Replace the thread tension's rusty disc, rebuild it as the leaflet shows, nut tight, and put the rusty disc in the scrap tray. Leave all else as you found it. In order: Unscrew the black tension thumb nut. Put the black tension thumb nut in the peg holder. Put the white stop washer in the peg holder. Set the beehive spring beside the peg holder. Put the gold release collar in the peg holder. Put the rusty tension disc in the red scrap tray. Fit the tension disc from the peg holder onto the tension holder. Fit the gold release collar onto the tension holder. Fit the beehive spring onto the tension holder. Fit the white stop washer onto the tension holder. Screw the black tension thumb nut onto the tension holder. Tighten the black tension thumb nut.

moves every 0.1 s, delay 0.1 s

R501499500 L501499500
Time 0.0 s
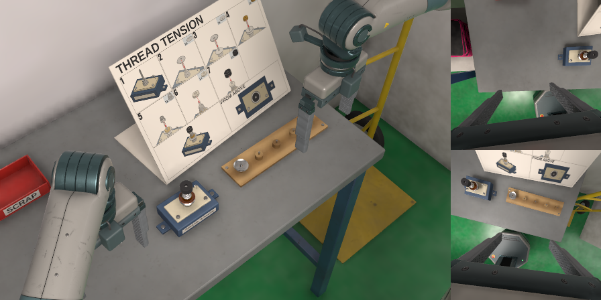C552 R552722441500600500570500572128e624667484 L454732370500600500570500572128e453677286

B504500497
B513500489
B526500479
B537499470
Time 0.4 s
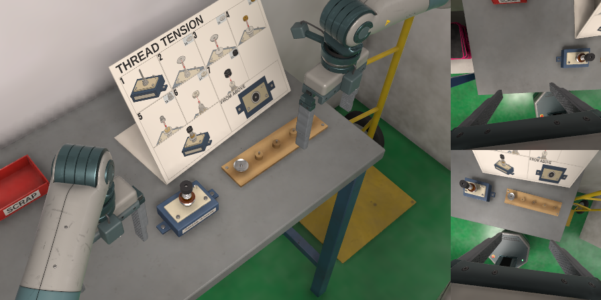C552 R552722444500600500571500570128e625667486 L453731375500600500571500570128e451677289

R499502503 B544498464
B545498463
B542499465
B534499471
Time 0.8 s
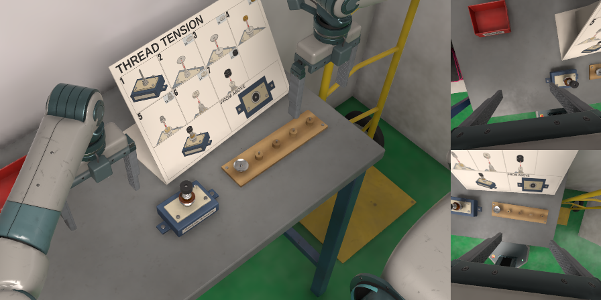C552 R552723465500600499578500562128e628667497 L445732406501600499578500563128e436677318

B524499480
B511500490
hold
hold
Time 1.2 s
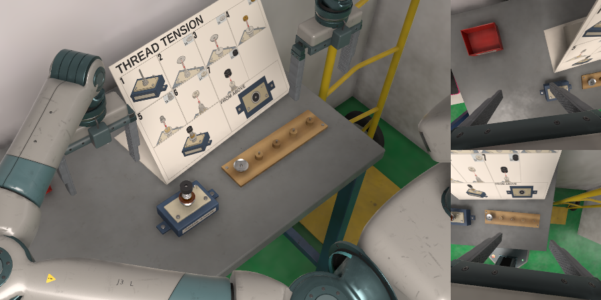C552 R553723474500600499581500558128e632667503 L444732420500600499581500559128e428677337

hold
hold
hold
hold
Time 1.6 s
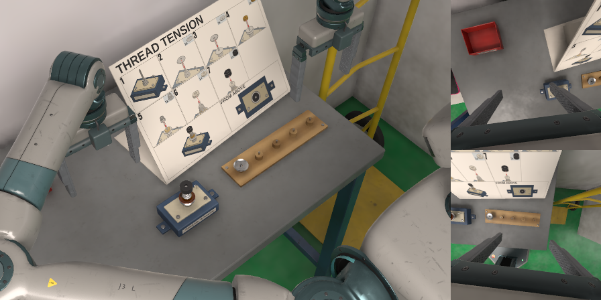C552 R553723473500600500581500559128e632667503 L444732419500600500581500559128e429677337

hold
hold
hold
hold
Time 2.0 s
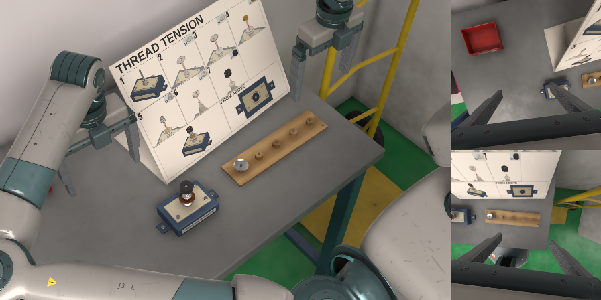C552 R553722473500600500581500559128e632667503 L444732419500600500581500559128e429677337

R508498503 L505500500500510500500
R517497506 L509500500500522501500
R531495510 L516501501500539501500
R542494514 L521501502500552500500
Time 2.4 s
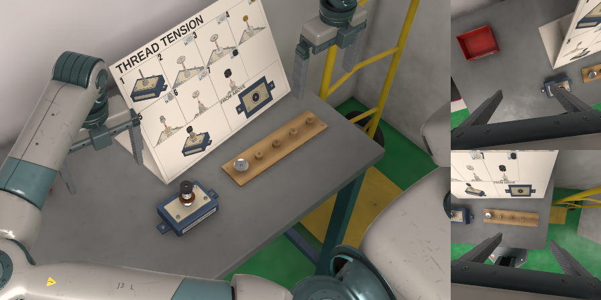C552 R558722475500600500581500559128e637667503 L446732420500600500592500540128e429678337

R551492518 L527503503500560500500e501503512
R557491521 L532503503500562500500
R560491522e562507488 L536504503500563500500
R561491522e561508485 L538505503500563500460
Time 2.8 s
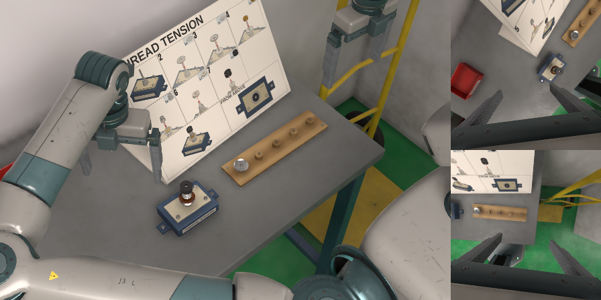C552 R573720480500600500581500559128e651669501 L454733421500600500598500479128e429678340

R560491522e560508482 L539506503500563500460
R559491521e558510480 L540507504500563500460
R555492519e550510480 L539508503500563500460
R549493517e542509481 L538509504500563500460
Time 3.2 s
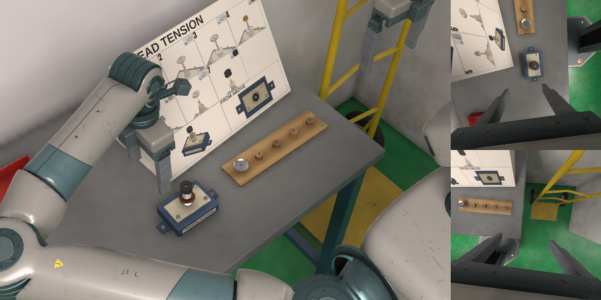C552 R593717488499600500581501559128e673672496 L468736422500600500558500418074e429680346

R538494513 L535511503500563500485
R526495509 L531513502499563500500
R514497504 L525514501499563499500
R506498501 L519514501500563499500e503512513
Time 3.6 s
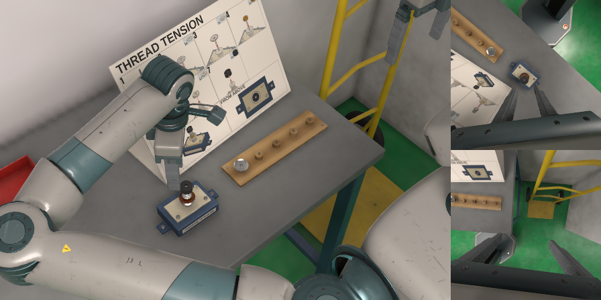C552 R606715493499600500581501559128e685675490 L479739423499600500487500401045e431683354

L512515500500563499500e502510508
L507515499500563500500
L503514499500563500500
L501512499500564500500
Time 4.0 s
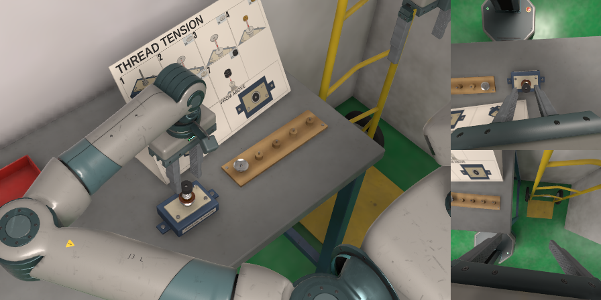C552 R606715493500600500581500559128e687675489 L483745424500600499423499436045e432687358

L500510499500564500500
L500508499500562500500
L500506499500553500500
L500505499500541500500
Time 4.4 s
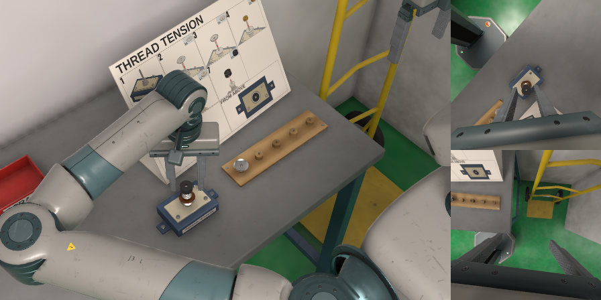C552 R606715493500600500581500559128e687675489 L484748424499600500400499504045e432691358

L500504499500525500500
Le499498499
hold
hold
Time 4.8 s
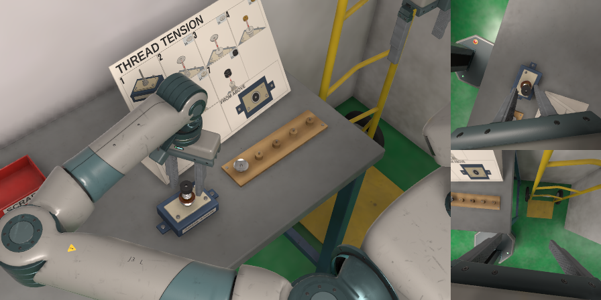C552 R606715493500600500581500559128e686675489 L484750424499600500406500533045e432691358

hold
R500499499
hold
L500499498
R500498498
L500498497
hold
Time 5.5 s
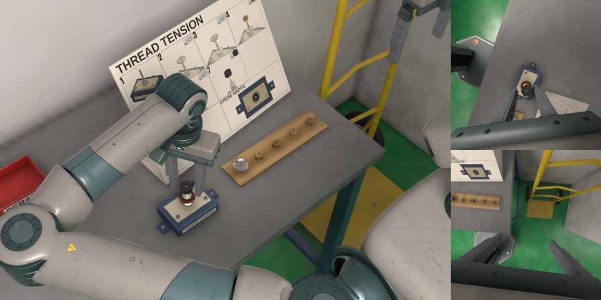C552 R606715493500600500581500558128e686675489 L484750424499600500406500533045e432691358

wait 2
L499500499
L499500499500500500460
L499500499500500499460
L499500499500500500460
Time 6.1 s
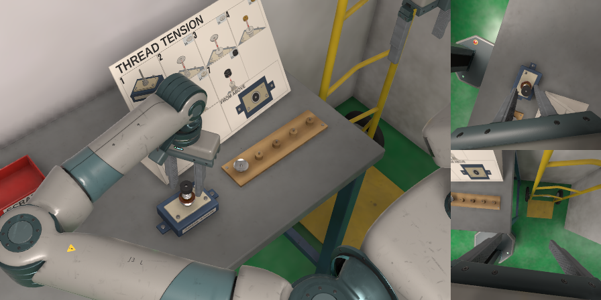C552 R606715493500600500581500559128e686675489 L483749424499600500406500533043e432691357

L500500499500500500490
L500500499500498500490
L500500499500486500490
L500500499501471500500
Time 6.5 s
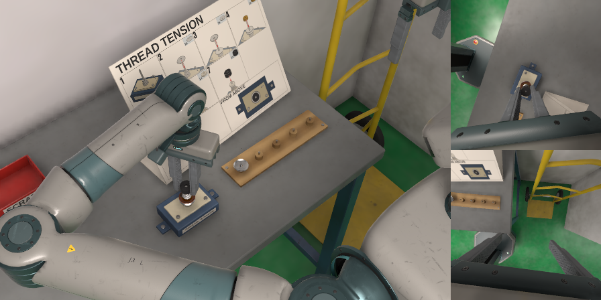C552 R606715493500600500581500559128e686675489 L483750424500600500405500532025e432691357

L500500499501453500500
L500500499501440500500
L500500499500433500500
L500500499500430500500
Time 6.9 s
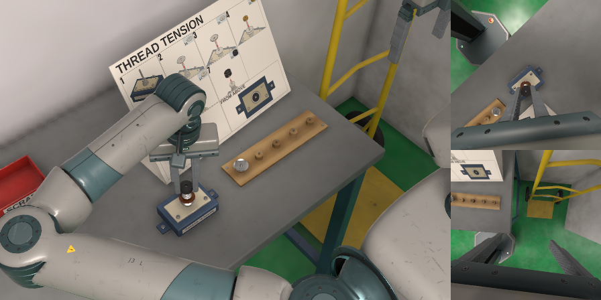C552 R606715493500600500581500559128e686675489 L483749424500600500405500468025e432691357

L500500499500430500500e500496501
L500500499501429500500
L500500499501429500500
L500500499501429500500
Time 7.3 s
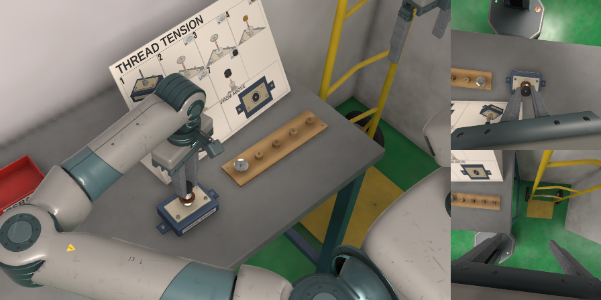C552 R606715493500600500581500559128e686675489 L483749424500600500450500413025e432690357

L500500499500429500500
L500500499500429500500
L500500499500429500500e501497501
L500500499500429500500
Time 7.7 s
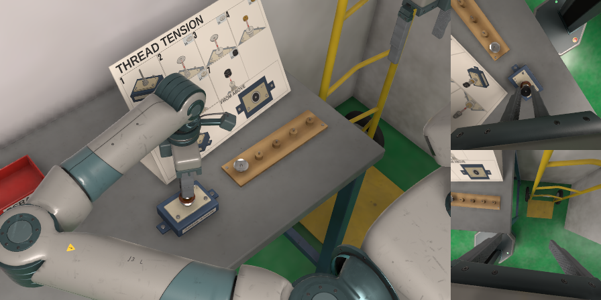C552 R606715493500600500581500559128e686675489 L483749424500600500531500405025e431690357

L500500499500429500500
L500500498500429500500
L500500498501429500500
L500500498501429500500e500497499
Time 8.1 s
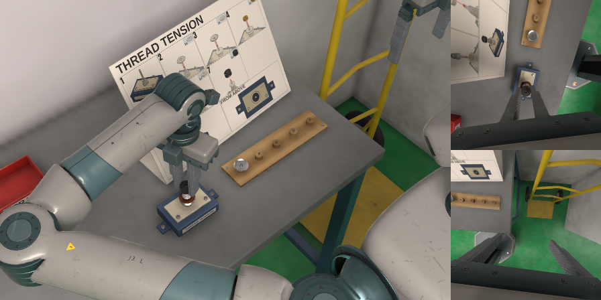C552 R606715493500600500581500559128e686675489 L483749424500600500591500459025e431689357

L500499498500429500500
L500499498500430500500
L500499498500430500500
L500499498500429500500e501497502
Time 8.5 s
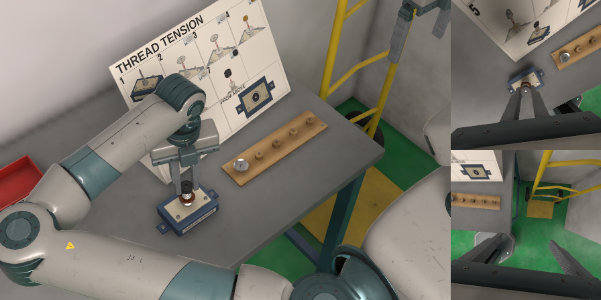C552 R606715493500600500581500558128e686675489 L483749424500600500592500540025e431688357

L500499498500429500500
L500499498500429500500
L500499499500429500500
L500499499500431499500e500497500
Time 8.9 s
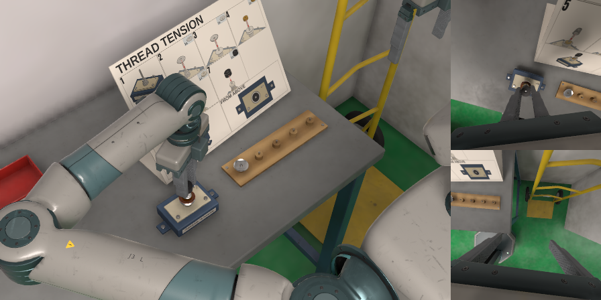C552 R606715493500600500581500558128e686675489 L483749424500600500533500595025e431687357

L500499499500438499500
L500499499500449500500
L500499498500468500500
L500499499500484500511
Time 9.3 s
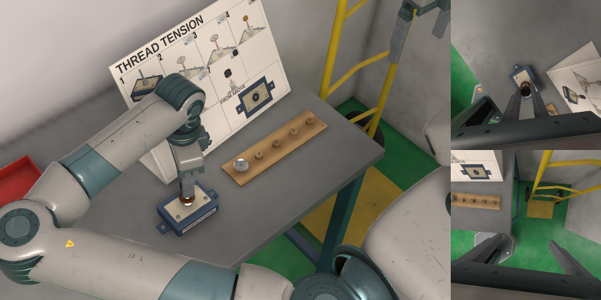C552 R606715493500600500581500559128e687675489 L483749424500600500461500592025e431686357

hold
hold
hold
hold
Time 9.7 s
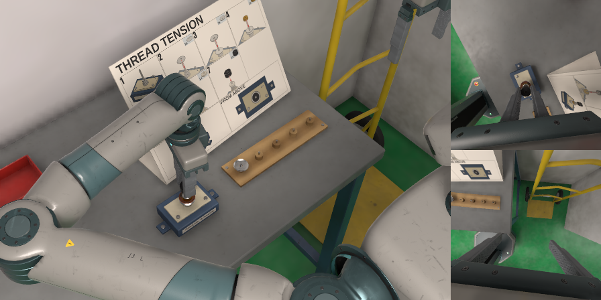C552 R606715493500600500581500559128e687675489 L483749424500600500457500590035e431686357

hold
L500500498
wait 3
L500499499500514500500
L500499499500529500500
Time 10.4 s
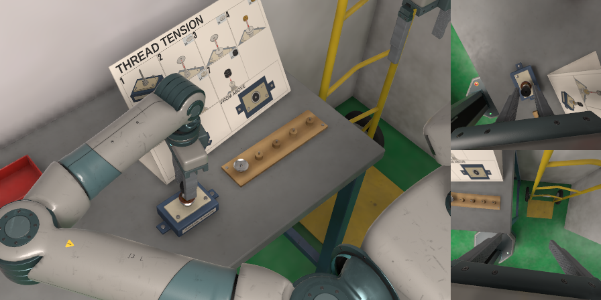C552 R606715493500600500581500559128e687675489 L483749424500600500457500590036e431686356

L500499499500548500500
L500499499500560500500e501501502
L500499499500567500500
L500499499500570500500
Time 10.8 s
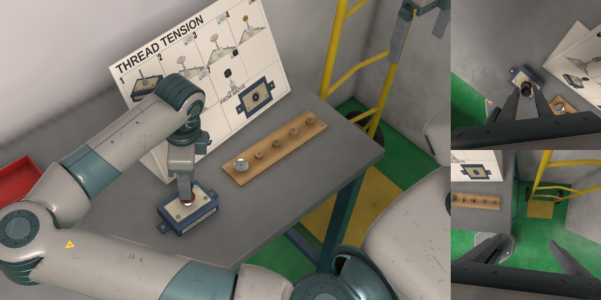C552 R606715493500600500581500559128e687675489 L483749424500600500511500599036e431687356

L501499499500570500500
L501500499500571500500e500501501
L500499499500571500500
L500499499500571500500
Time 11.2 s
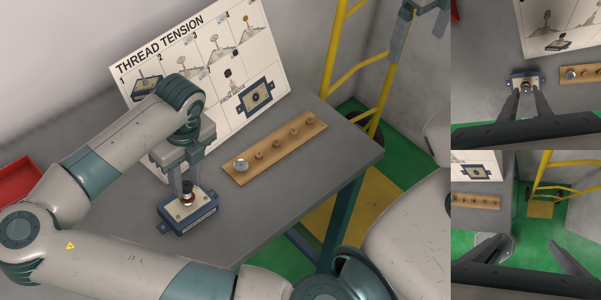C552 R606715493500600500581500559128e686675489 L483749424500600500587500550036e431688357

L500499499500571500500
L500500499500571500500
L500500499500571500500
L500500499500571500500e500503501
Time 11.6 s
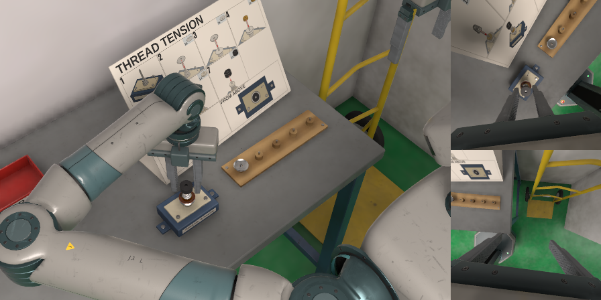C552 R606715493500600500581500559128e686675489 L483749424500600500598500480036e431689357

L500499499500570500500
L500499499501570501500
L500499499501571500500
L500499499500571500500e499502500
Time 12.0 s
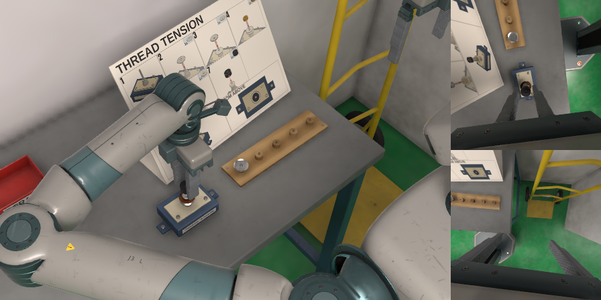C552 R606715493500600500581500559128e687675489 L483749424500600500551500414036e431690357

L500499499500571500500
L500499499500571501500
L500499499500571500500
L500500498500571500500e500500501
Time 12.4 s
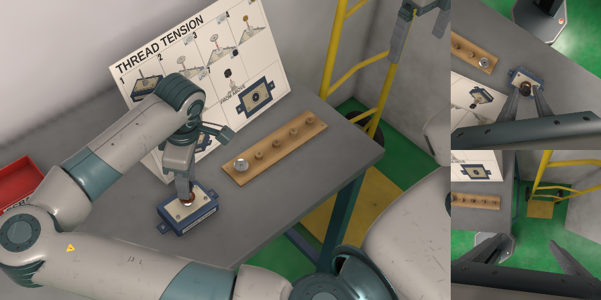C552 R606715493500600500581500559128e686675489 L483749424500600500471500404036e431690357

L500500498500571500500
L500499499500571500500
L500499499500571500500
L500499499500569500500
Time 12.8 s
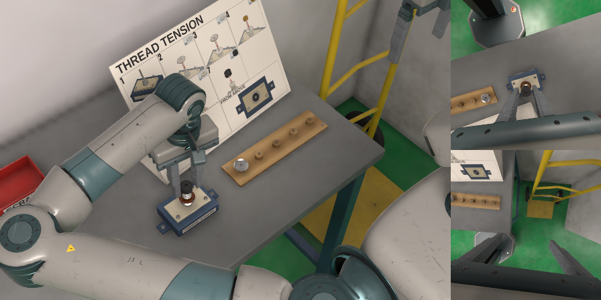C552 R606715493500600500581500559128e686675489 L483749424500600500405500467036e432691357

L500500499500561500500
L500499499500550500500
L500499499500532500500
hold
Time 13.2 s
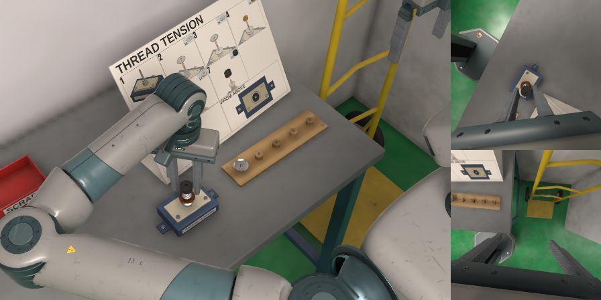C552 R606715493500600500581500559128e686675489 L483749424500600500403500525036e432692357

hold
L500500499500501500464
hold
hold
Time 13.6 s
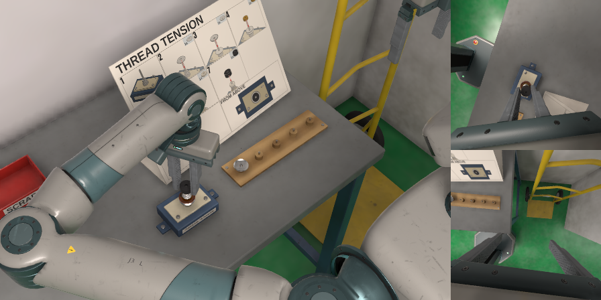C552 R606715493500600500581500559128e686675489 L483749424500600500406500533026e432692357

hold
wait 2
L500499499501486500500e499497498
L500499499501471500500
L500499499501452500500
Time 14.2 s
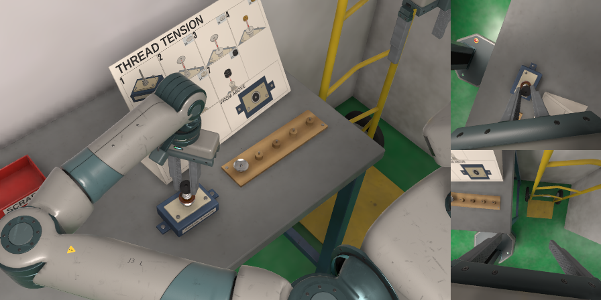C552 R606715493500600500581500559128e686675489 L483749424500600500403500526025e432692357

L500499499500440500500
L500499499500433500500
L500499499500431500500e500496501
L500499499501430500500
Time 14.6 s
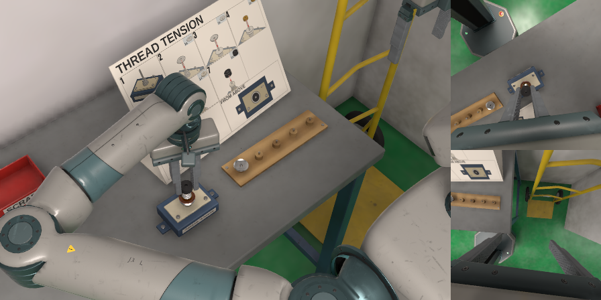C552 R606715493500600500581500559128e686675489 L483749424500600500409500458025e432691357

L500499499501429500500
L500499499501429500500
L500499499501429500500
L500499499500429500500e499498500
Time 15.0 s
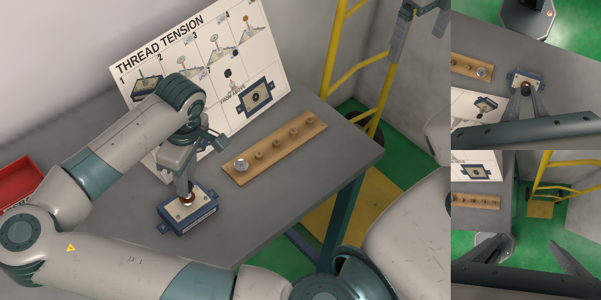C552 R606715493500600500581500559128e686675489 L483749424500600500479500402025e432690357

L500499499500429500500
L500499499500429500500
L500499499501429500500
L500499499501429500500e500496499
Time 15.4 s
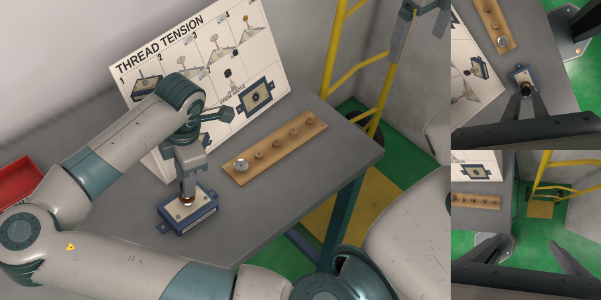C552 R606715493500600500581500558128e687675489 L483749424500600499550500413025e431690357

L500499499501429500500
L500499499500429500500
L500499498500429500500
L500499498500429500500
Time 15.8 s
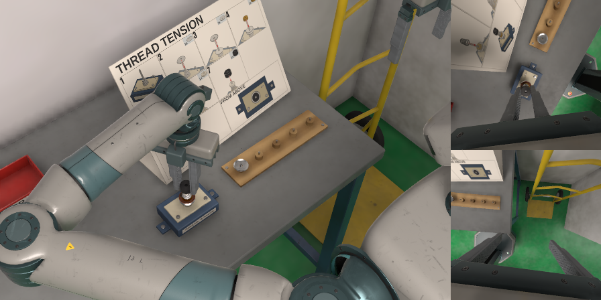C552 R606715493500600500581500559128e687675489 L483749424500600500598500479025e431689357

L500499498500429500500e500497500
L500499498500429500500
L500499499500429500500
L500499499500429500500
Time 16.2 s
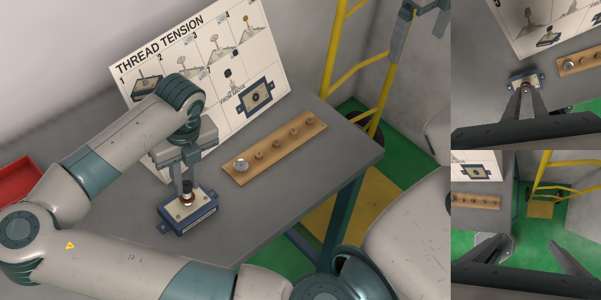C552 R606715493500600500581500558128e687675489 L483749424500600500581500558025e431688357

L500499499500429500500e501496502
L500499499500429500500
L500499499500431500500
L500499499500439500500
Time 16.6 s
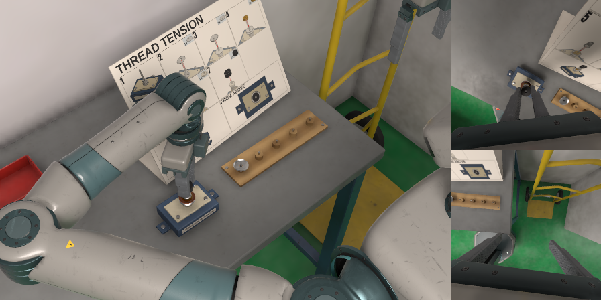C552 R606715493500600500581500559128e686675489 L483749424500600500512500599025e431687357

L500499499500450500500
L500499499500468500500
L500499499500484500511
hold
